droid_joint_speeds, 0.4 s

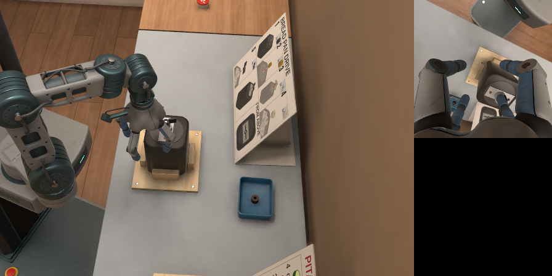R joints 23 -73 -12 117 1 75 -41, 388 138 205, 1 0 -100, 0 100 0, 99, tips 0 -59 157, 59 0 158, 0 59 157, -59 0 158. Torso joints 511. Base. Camera 860 -593 1360, -23 56 -80, 91 41 3

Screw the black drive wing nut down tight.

[-0.21, 0.04, 0.19, -0.18, -0.02, -0.01, 0.06, 0.39, 0.000, 0.000, 0.000, 0.000, 0.000, 0.000, 0.000, 0.000, 0.000, 0.000, 0.000, 0.000, 0.000, 0.000, 0.000, 0.000]
